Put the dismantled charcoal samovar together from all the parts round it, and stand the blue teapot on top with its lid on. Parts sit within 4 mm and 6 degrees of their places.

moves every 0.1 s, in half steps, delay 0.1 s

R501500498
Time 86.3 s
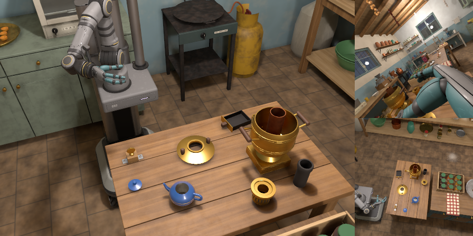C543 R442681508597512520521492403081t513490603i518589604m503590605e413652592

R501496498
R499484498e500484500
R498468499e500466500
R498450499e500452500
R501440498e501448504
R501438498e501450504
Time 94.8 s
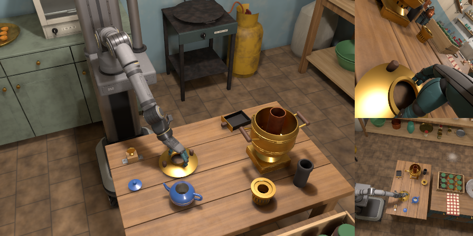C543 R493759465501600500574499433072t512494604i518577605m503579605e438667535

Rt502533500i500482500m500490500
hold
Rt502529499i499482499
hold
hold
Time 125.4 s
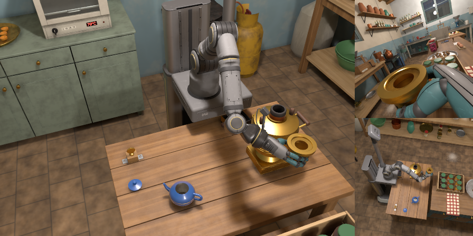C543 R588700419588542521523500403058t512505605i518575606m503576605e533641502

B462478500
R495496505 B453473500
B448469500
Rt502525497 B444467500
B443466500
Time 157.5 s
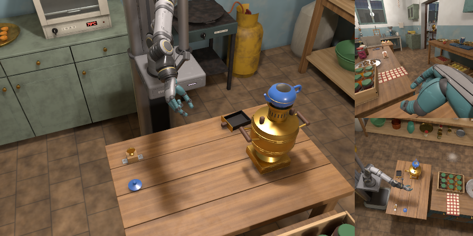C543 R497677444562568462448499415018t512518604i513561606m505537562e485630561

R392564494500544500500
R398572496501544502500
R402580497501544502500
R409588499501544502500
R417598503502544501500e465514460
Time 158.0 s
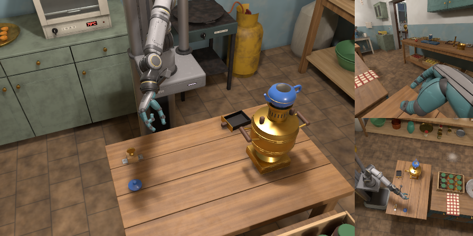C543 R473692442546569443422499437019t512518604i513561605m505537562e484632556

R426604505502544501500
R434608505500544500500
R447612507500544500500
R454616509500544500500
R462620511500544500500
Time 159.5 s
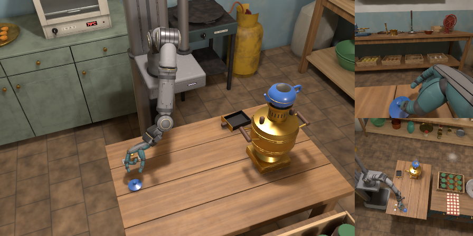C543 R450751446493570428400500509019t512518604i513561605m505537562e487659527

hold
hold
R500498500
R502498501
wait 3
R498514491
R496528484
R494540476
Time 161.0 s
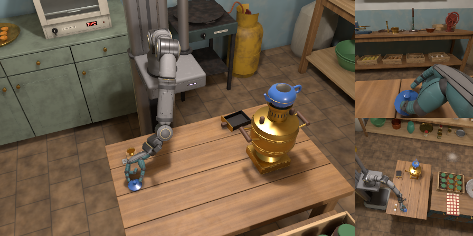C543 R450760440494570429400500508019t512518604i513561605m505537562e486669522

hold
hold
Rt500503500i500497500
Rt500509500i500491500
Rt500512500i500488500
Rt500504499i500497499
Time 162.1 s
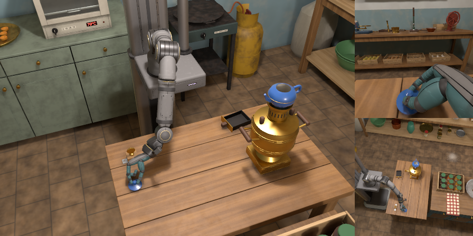C543 R450761439494570428400500508004t513527604i513551605m505537561e486670522

Rm500500497
Rm500500497
hold
Rm500500497
hold
R500496500
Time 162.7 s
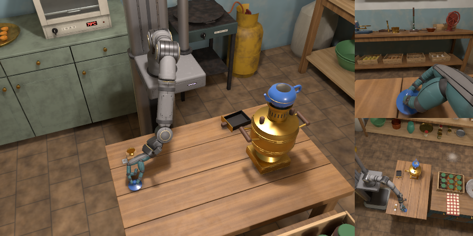C543 R450761439494570428400500508003t513528604i513550605m505537556e486670522

R508478502500498500500m500500498
R522454504500494500500
R544428505500490500500
R564412509500484500500m500501498
R579404513501482498500
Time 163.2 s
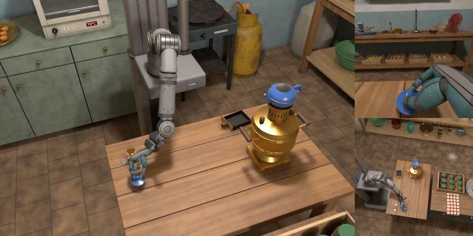C543 R457750440498570428400500503003t513528604i513550605m505537554e487660526

R583404514500480500500
R585404514500480500500
R585406514500480500500
R587406517500480500500
R587406517500480500500
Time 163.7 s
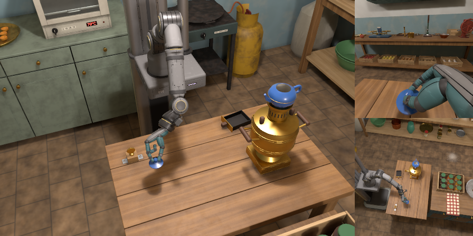C543 R476728444509569429401500487004t513528604i513550605m505538553e489644539

R587408517500480500500
R589408515500480500500
R589410515500480500500
R591410516500480500500
R590412518501480498500
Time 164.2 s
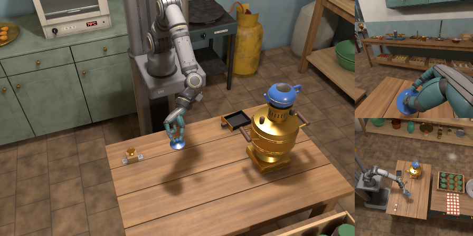C543 R497708448520569431404500472004t513528604i513550605m505538553e488635551

R592414518501480498500
R594416519500480500500
R595416517500480500500
R597418517500480500500
R599420518500480500500
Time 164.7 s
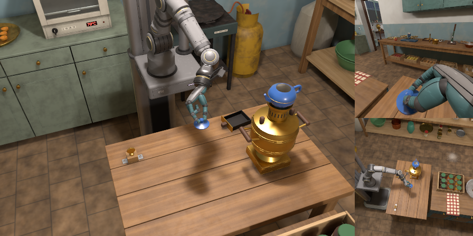C543 R518689453531570435409500458004t513528604i513550605m505538553e488631559

R600422520500480500500
R602424521500478500500
R602428521500478500500
R604430521500480500500
R608436522501480498500
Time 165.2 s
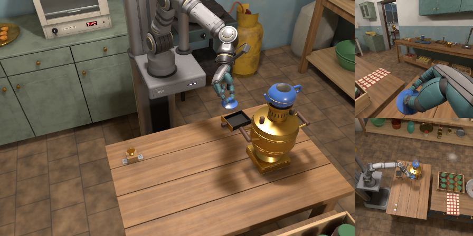C543 R542672458540570441417500444004t513528604i513550605m505538553e491632559

R610440523501480498500
R612450523500480500500
R615460526500480500500
R619474527500480500500
R617488527501480498500
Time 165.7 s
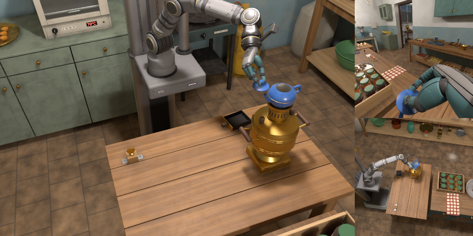C543 R568662464549570448427500432004t513528604i513550605m505538553e500637555

R598504522498482499500
R574514517498486499500
R541512511
hold
R502500501
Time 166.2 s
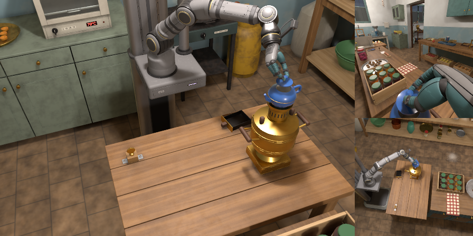C543 R584663469553570452433500425004t513528604i513550605m505538553e508643553

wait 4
R497498497
R495498497
hold
R496498499
hold
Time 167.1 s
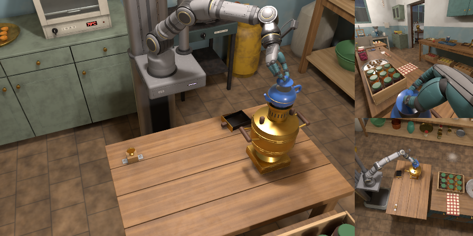C543 R583663468553570452433500425004t513528604i513550605m505538553e508643552

hold
R500508500501500502500
R499516502501500504500
R500522500
R498522499499500504500
R498522499
R498520499
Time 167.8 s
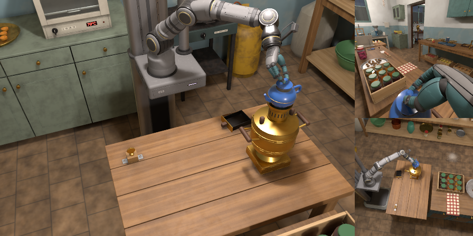C543 R584667468552571452433498425004t513528604i513550605m505538553e509644552

R498514499
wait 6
R498502499
Rt500510497i502488495
hold
hold
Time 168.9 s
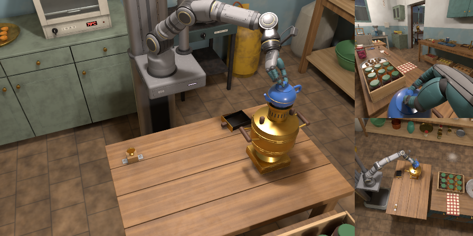C543 R584670469551571452433498425004t513527604i513550605m505538553e508643552

Rt500505499i501494499
Rt500501500i500500501
Rt500499500i500501500
Rt500499500i500501500
R501500498t500498499i500502499
Rt500497500i500503500
Rt500491500i500509500m500499504
Rt500493500m500499503
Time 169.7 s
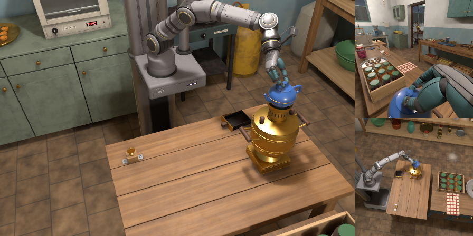C543 R584670469551571452433498425009t513524604i513554605m505538553e509644552

Rt500494500m500500505
Rm500500505
Rm500500505
Rm500499504
R493488504
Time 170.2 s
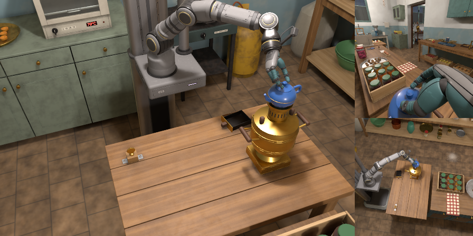C543 R584670469551571452433498425019t513517604i513561605m505537560e509644552

R482470512m500500502
R474452520
R471444523
R478454519
R487474509
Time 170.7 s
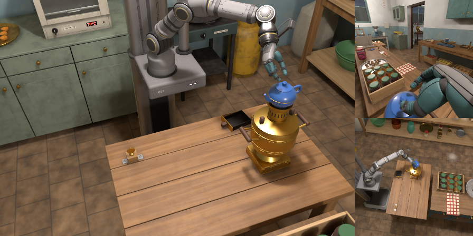C543 R580662472551571452433498425019t513517604i513561605m505537562e504639556

hold
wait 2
Ri499501500
Rt500494502i499508500m500501504
Rt500479501i500525497m499510520
Rt499464494i501539490m497539534
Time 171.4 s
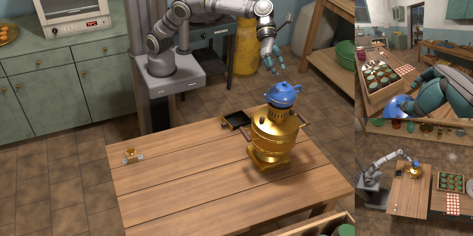C543 R579660473551571452433498425025t513514605i513566605m505537565e504639556

Rt498463487i503537486m497566525
Rt499471485i503523489m499565507
Rt500484488i504513492m500541494
Rt501493493
Rt501497497
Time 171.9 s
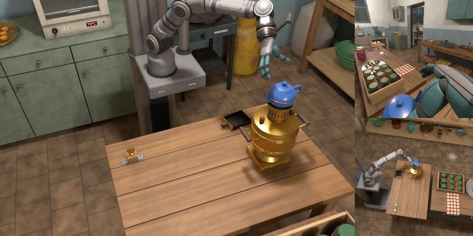C543 R579660473551571452433498425081t512471591i517608591m503608592e504639556

R496494501t501502502i501497503m501498503
R490476508t500508507i500490508m501491507
R481452516t500511509i500487510m500488509
R471426523t500510507i500486509m500487508
R464410528i500485508m500488508
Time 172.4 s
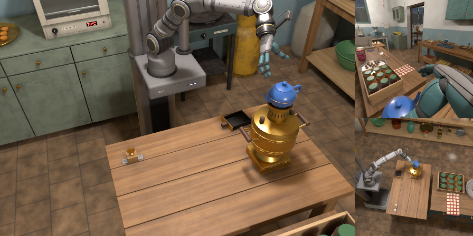C543 R578655475551571452433498425081t512477597i518600599m504601599e502637558

R464416526t500504502i500485505m500488505
R472432521t500504502i500487503m500488503
R484460512t500506503i500491501m500488501
R493482504t500507503i500490500m500488500
Rt500508503i500487500m500488500
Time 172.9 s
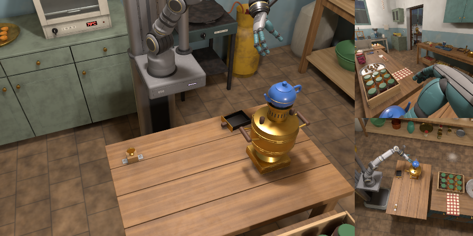C543 R572640480551571452433498425081t513486601i518580605m504582605e499634560

Rt500511502i500488500m500488500
Rt500509502i500488500m500488500
Rt500509501i500489500m500488500
Rt500511500i500495500m500489500
R495496495498500499500t500512500i500495500m500495500
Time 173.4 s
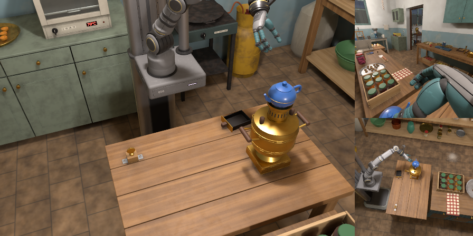C543 R572640480551571452433498425051t513499605i518562605m504564605e499634560

R493492488494498500500t500511500m500496500
R486486476489496503500t500512500i500498500
R481480464481494508500t500512500m500499500
R477470455475492510500t500503500i500497500m500498500e481494493
R474462448468488512500t500501500i501500500m499500500e473494491
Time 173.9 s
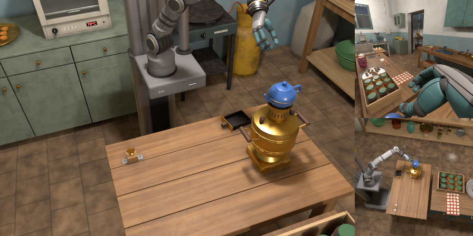C543 R569637475551569448436490424029t513517605i518559605m504559605e497634560

R473452445461486516500t500501500i501500500m499500500e466492489
R473446447455482521500t500506499i500498499m500499499e463492492
R476438457450476526500t500504500i500501500m500501500e458490495
R480436466446472533500t500502500e454490500
R489436479444466539500e453488504
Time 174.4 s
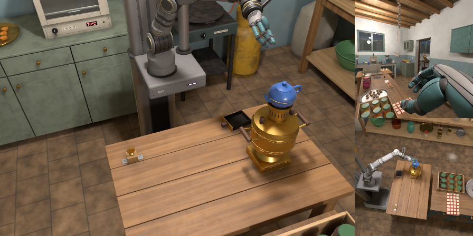C543 R564625464549557434450456425025t513520604i518557605m503558605e489632558

R503444495442460547500e453488506
R533466509450446543500e455494497
R563494519467428524500e459506477
R576518524490414506500e460516456
R552534516505410497500e453526442
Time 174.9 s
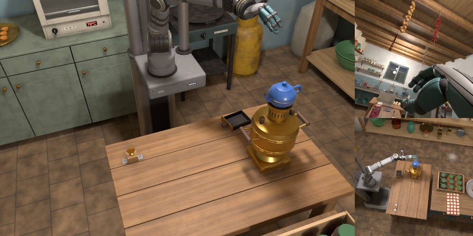C543 R571617464562546437496422438026t513520604i518559605m503559605e479632555

R499550498513416497500
R436568475516424500500e421548430
R364596443521438506500e397564429
R277646396525466515500e374582436
R205700364531494525500e359596455
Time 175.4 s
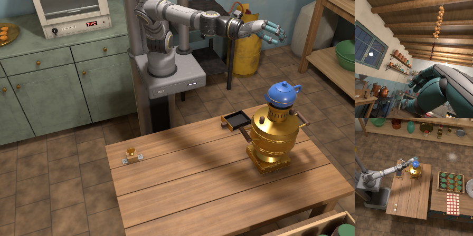C543 R563632462584552486533429438026t513520604i518559605m503559605e461642541

R163738372536512530500e355606478
R158752416539518531500e361608503
R175752470544520528500e372606524
R202742517547518525500e385606542
R238726551549516519500e405598554
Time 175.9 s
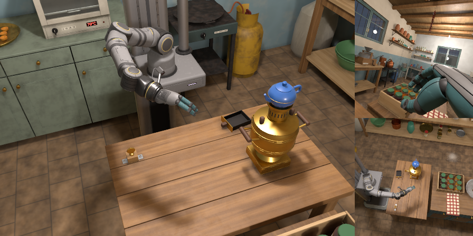C543 R492684442571571497540457419026t513520604i518559605m503559605e430666541

R273704575545514516500e422590560
R314680587543514511500e437582558
R350654591539512508500e452572558
R384628585534510505500e464562549
R415600573528506505500e477544539
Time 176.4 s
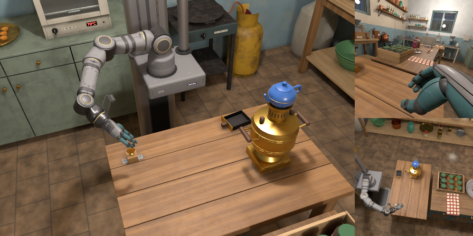C543 R446725460564576513534488407026t513520604i518559605m503559605e416684554

R442570555520504503500e485534527
R469542533512502503500
R486520515
hold
R501500498502500501500
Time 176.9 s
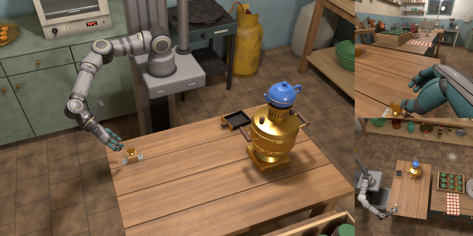C543 R435738470563575520531499405026t513520604i518559605m503559605e414688558

hold
hold
hold
R502500501
R508512502500502500500
R517534507500504500500
